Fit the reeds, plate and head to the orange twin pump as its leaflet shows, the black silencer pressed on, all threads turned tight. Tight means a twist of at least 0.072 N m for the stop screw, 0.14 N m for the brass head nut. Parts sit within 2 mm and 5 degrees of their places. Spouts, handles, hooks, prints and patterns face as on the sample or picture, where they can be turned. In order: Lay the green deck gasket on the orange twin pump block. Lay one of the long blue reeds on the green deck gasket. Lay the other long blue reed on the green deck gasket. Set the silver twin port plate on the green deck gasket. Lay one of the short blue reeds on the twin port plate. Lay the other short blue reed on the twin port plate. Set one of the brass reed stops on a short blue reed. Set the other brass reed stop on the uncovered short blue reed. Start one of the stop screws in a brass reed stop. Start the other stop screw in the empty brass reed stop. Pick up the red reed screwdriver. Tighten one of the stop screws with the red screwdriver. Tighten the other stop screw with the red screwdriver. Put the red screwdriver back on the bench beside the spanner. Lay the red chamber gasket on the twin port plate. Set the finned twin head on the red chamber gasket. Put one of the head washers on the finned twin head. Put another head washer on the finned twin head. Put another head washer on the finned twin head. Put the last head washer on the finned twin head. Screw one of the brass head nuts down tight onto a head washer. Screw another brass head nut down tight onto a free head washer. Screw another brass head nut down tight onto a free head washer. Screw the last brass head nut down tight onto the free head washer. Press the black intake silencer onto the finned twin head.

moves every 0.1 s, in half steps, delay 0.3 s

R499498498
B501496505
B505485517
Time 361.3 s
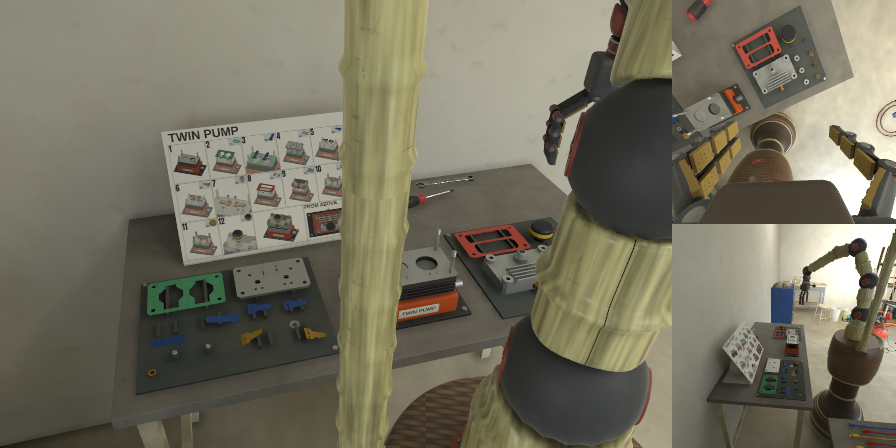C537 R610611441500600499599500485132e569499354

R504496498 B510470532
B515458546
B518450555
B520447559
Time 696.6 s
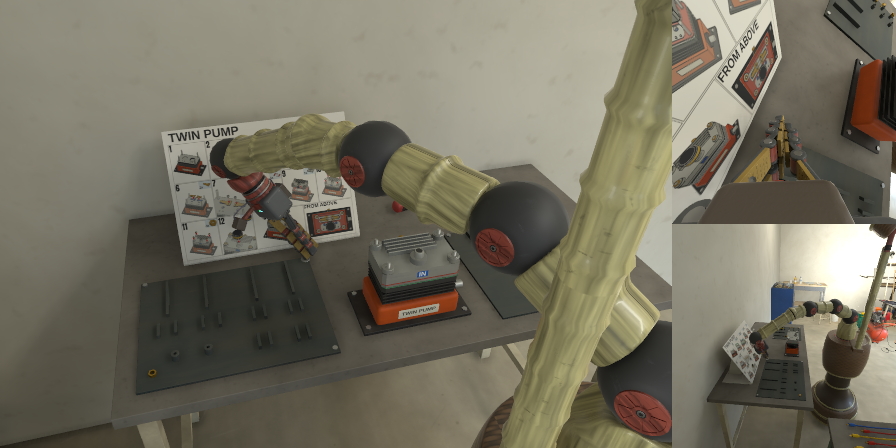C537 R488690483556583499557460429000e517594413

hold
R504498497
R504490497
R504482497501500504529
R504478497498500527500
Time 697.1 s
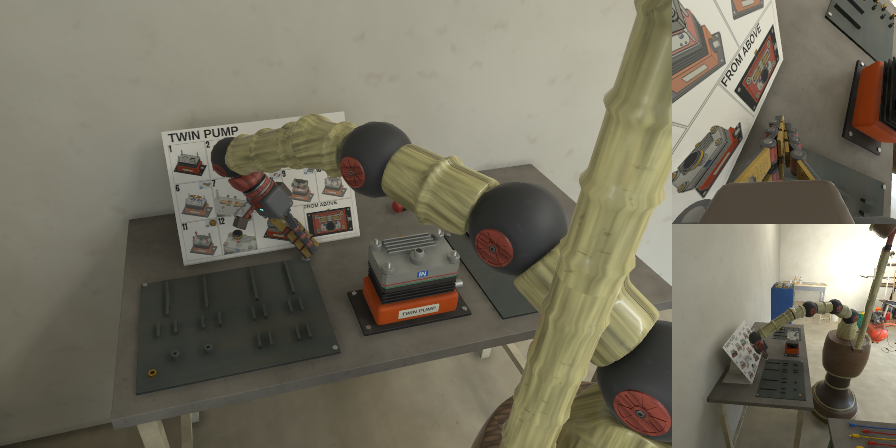C537 R488690484556583499558460428000e518594414

R506482497494498548500
R508486497492498552500
R504494497493500546500
R500498498495500541500
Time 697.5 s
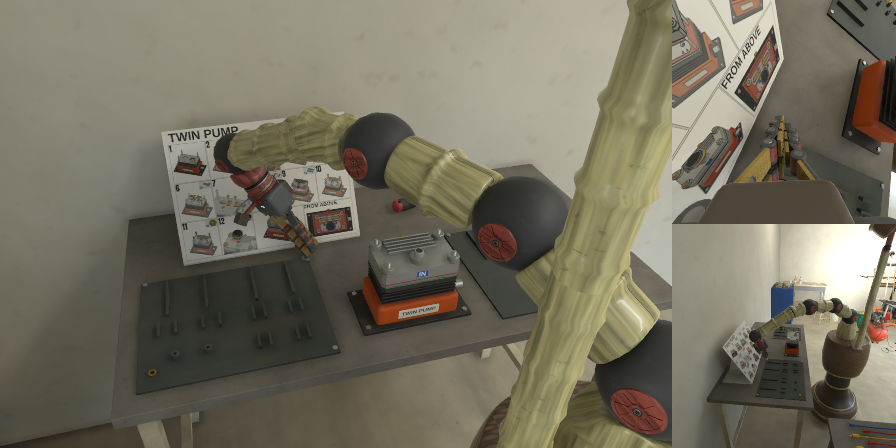C537 R488689484553585499559462429000e521587413

R500500498495500541500
R502502498494500539500
R504502497496500535500
R504500499498500523500
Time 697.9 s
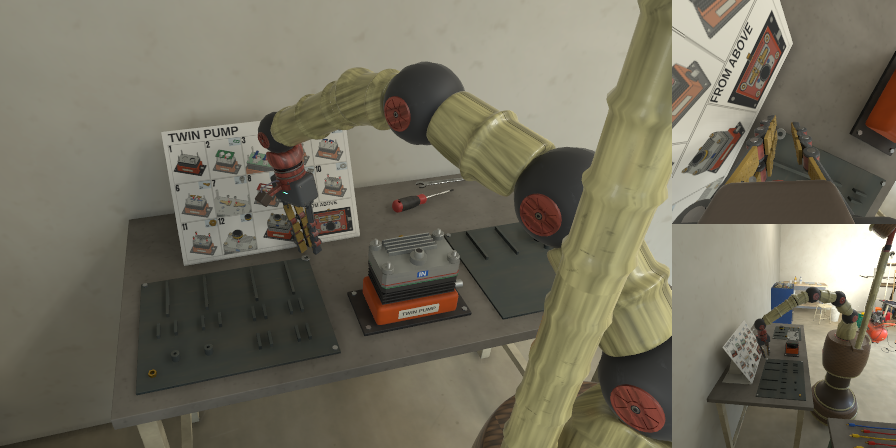C537 R488688484517598494570484431028e534571413

hold
Re492496512
hold
hold
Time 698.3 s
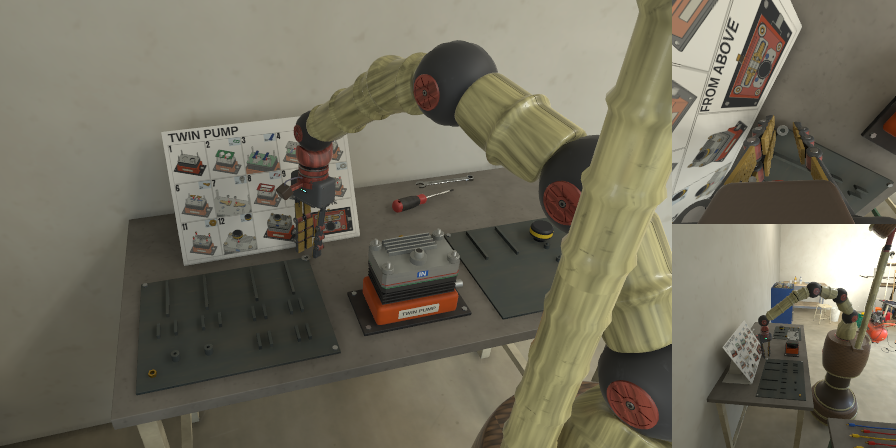C537 R488689484493599492572499431029e542566413

R499502496
R497512492
R495518493
R497516496
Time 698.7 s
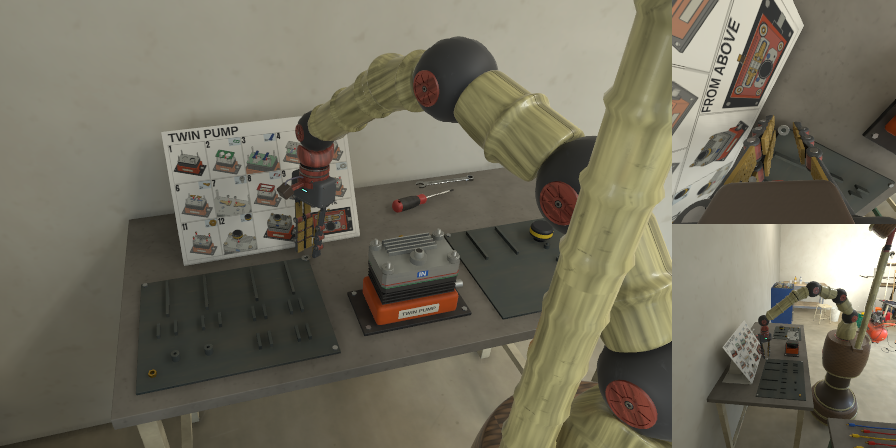C537 R488689484493599491572499431029e542565413

hold
R503500495
R503500495500500500486
hold
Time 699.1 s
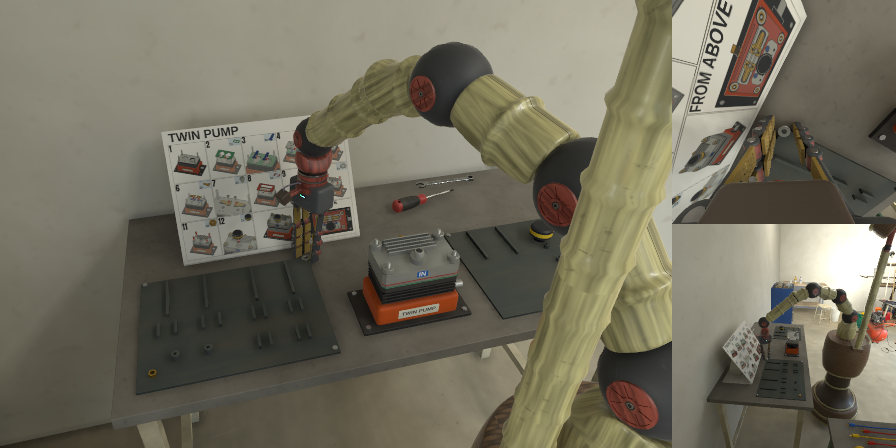C537 R487692483493599491572499431029e541567414

hold
hold
hold
hold
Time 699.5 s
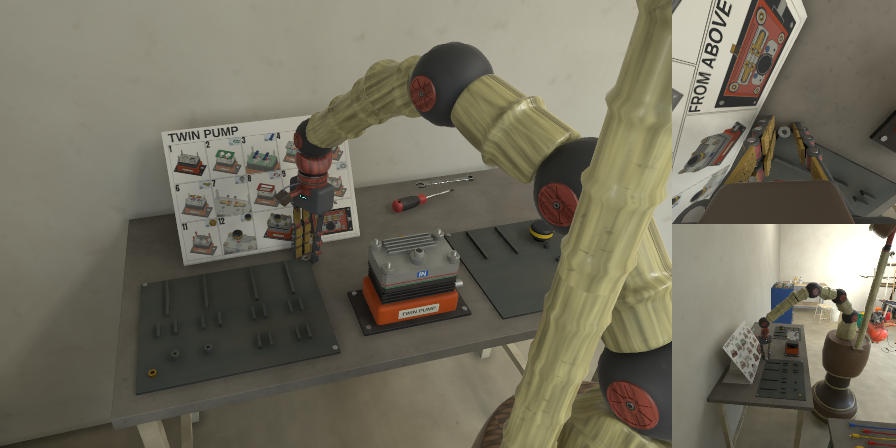C537 R487692483493599492572500431029e541567414

hold
hold
R502500498
R502500498500498500500
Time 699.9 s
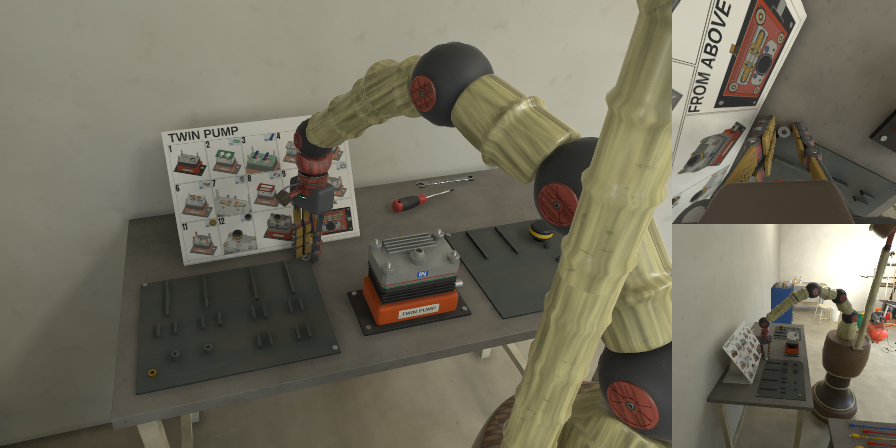C537 R487692483493599492572500431027e541567414

hold
hold
R502496498500500500500
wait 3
R502496498500500500500
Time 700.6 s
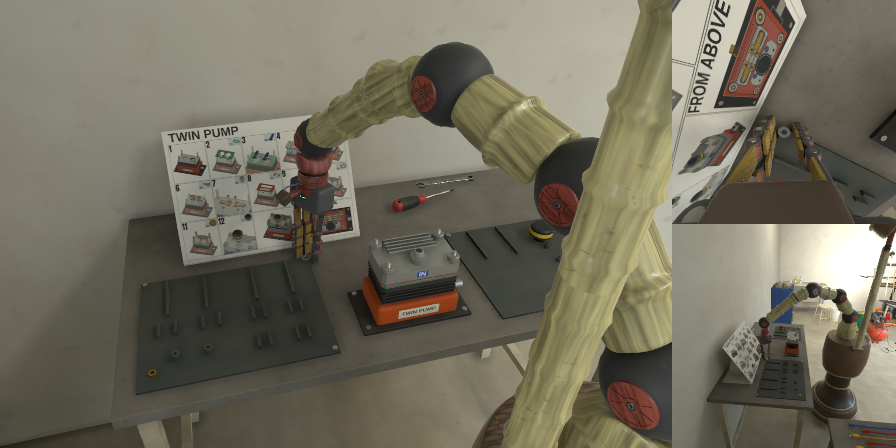C537 R487692483493599492572500431027e541567414

hold
hold
hold
R502496498500498500510
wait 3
R502496498500498500503
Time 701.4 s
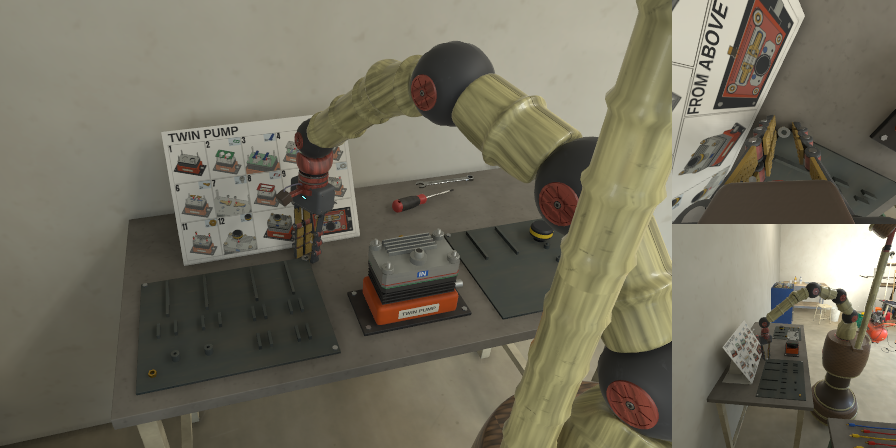C537 R487692483492599492571500430026e541566414

hold
R504496499500500500492
hold
R502496498
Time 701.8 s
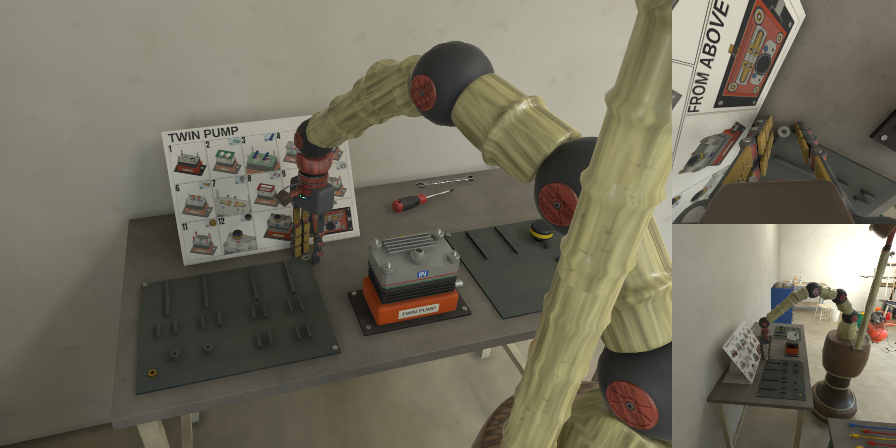C537 R487692483493599492572500431036e541566414

hold
R502496498
R502494498
R502486498500498500500
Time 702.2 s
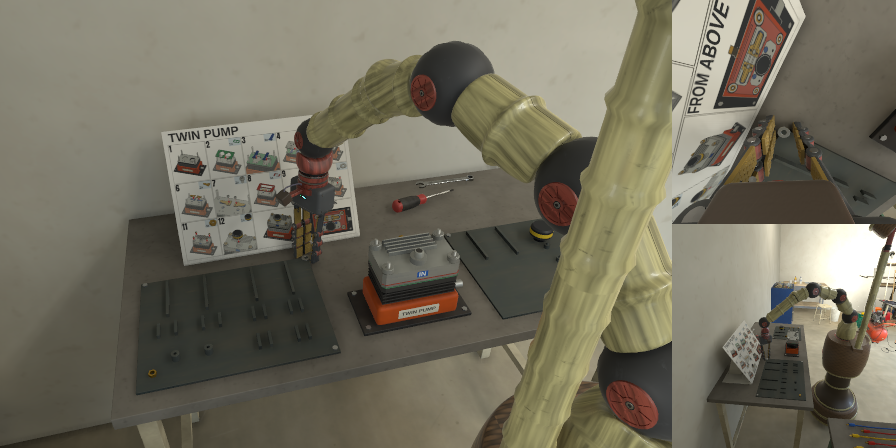C537 R487692483493599492572500430029e541566414

R502478498
R504474499
R506478501498500500500
R504486501
hold
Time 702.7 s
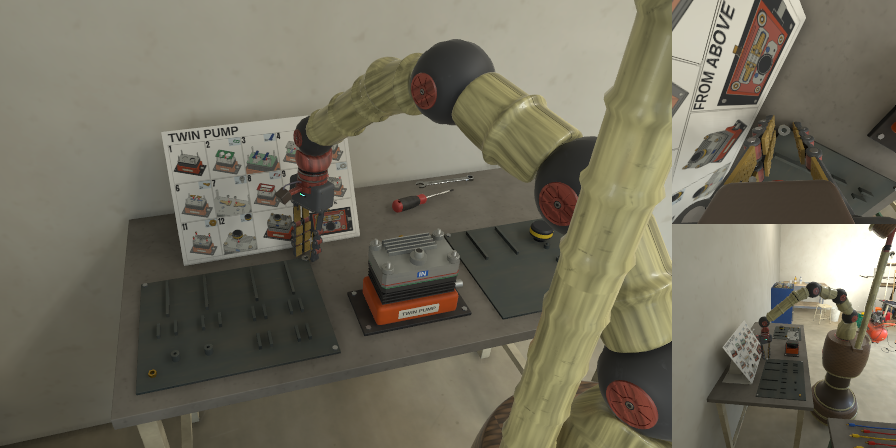C537 R487690483493599492572500431029e541565413

hold
hold
hold
hold
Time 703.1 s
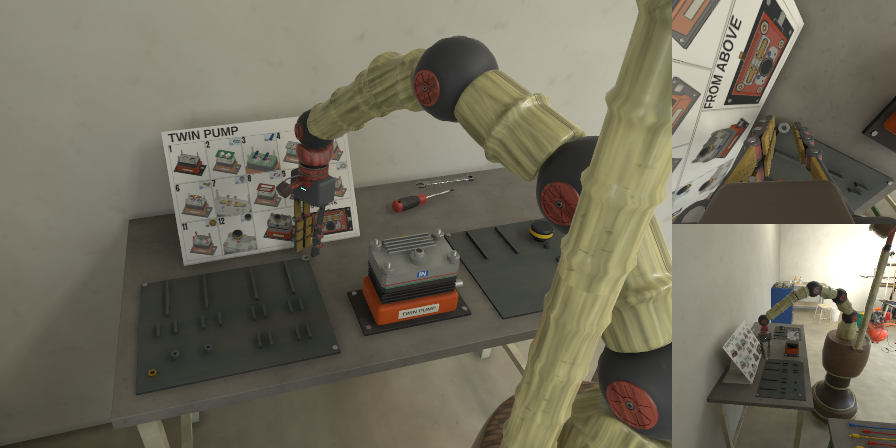C537 R487688484493599491572499431029e542564413

R504496497
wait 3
R502502498
R500508498
R499512496
R500514498
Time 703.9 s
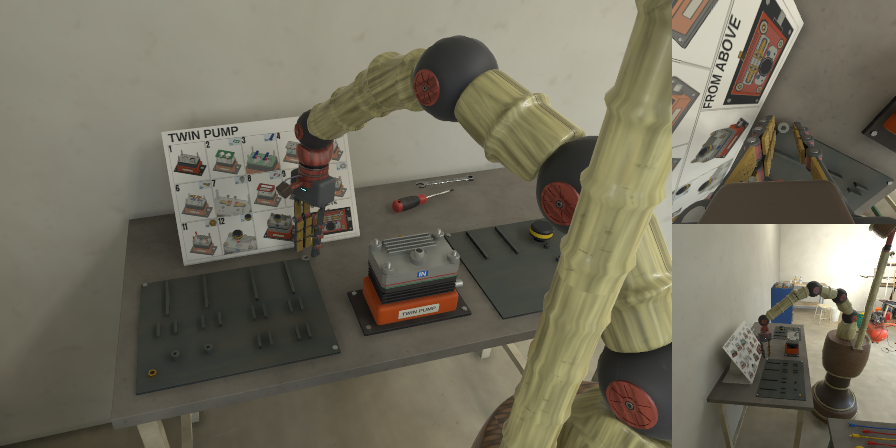C537 R488688483493599491572499431029e542564413

R502512498
R502510498
hold
hold
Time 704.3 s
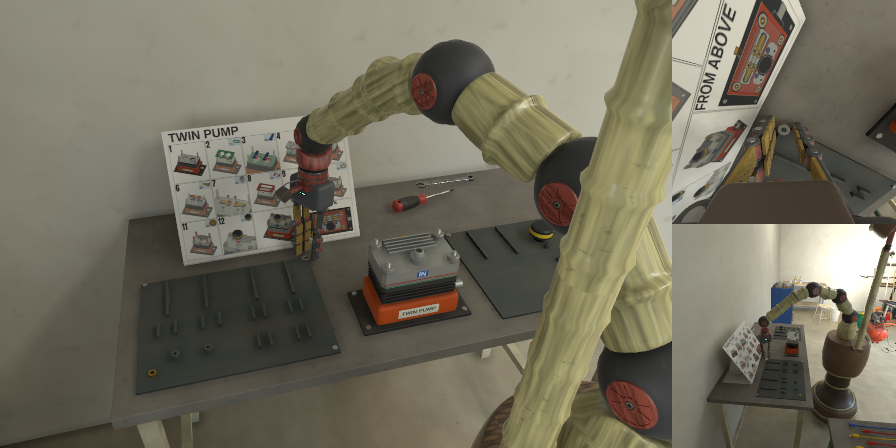C537 R487691483493599491572499431029e541566414

R502500498500500500487
hold
hold
hold
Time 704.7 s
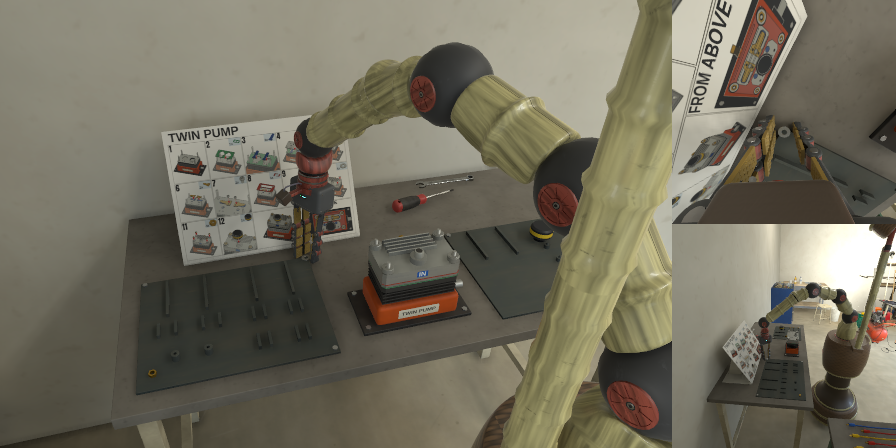C537 R487692483493599492572499431029e541567414

hold
hold
hold
hold
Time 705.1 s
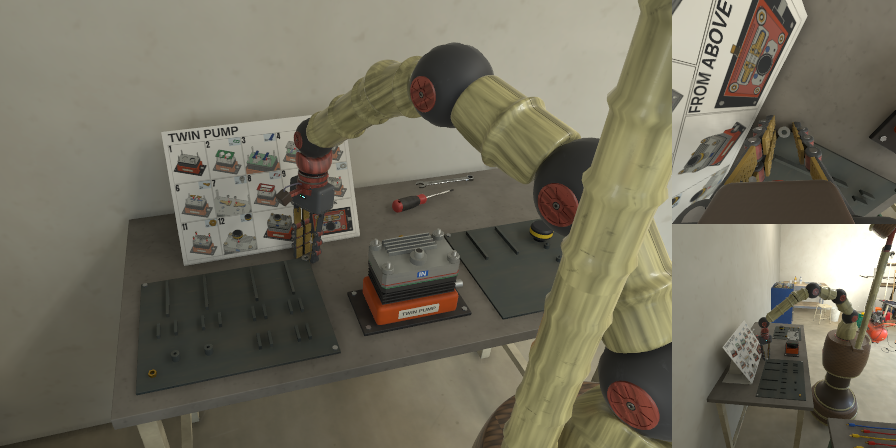C537 R487692483493599492573499431027e541567414

hold
hold
R502496498500500500500
hold
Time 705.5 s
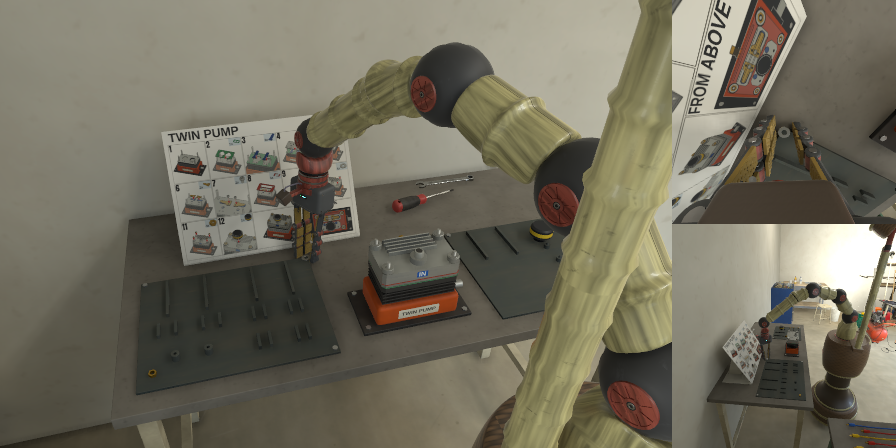C537 R487692483493599492572500431026e541567414

hold
hold
R502496498500500500500
hold
hold
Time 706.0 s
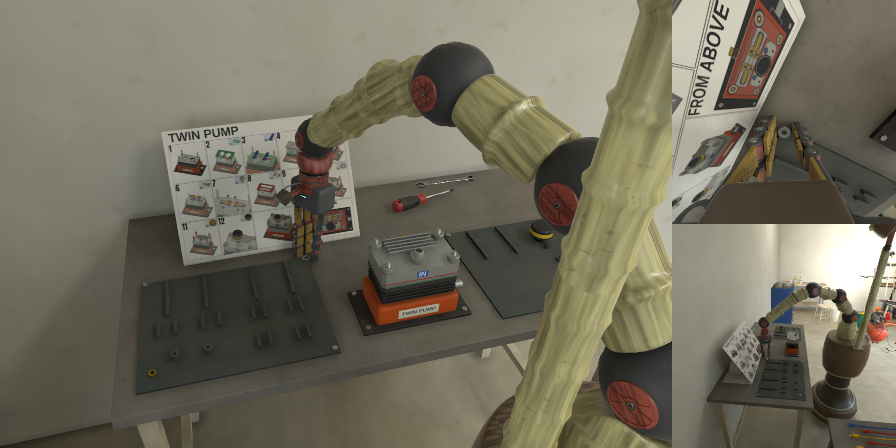C537 R487692483492599492572500430025e541567414

R501496496500498500490
R499496496500498500507
R500496498500500498500
hold
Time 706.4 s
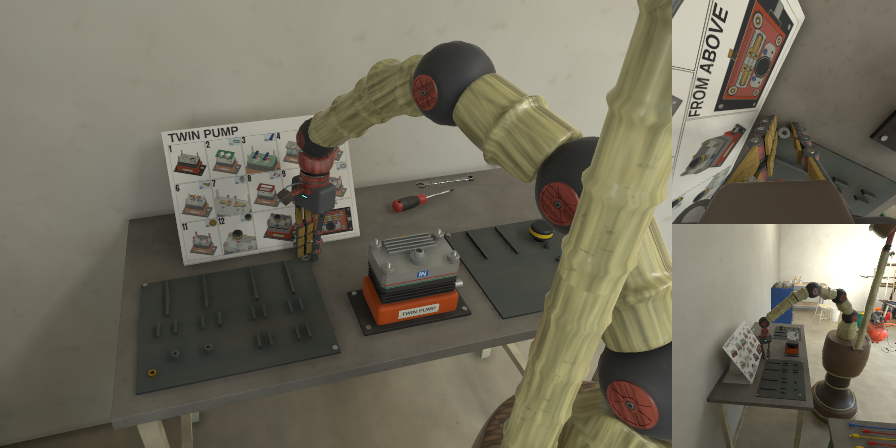C537 R487692484492599492571500430022e542566414

hold
hold
hold
hold
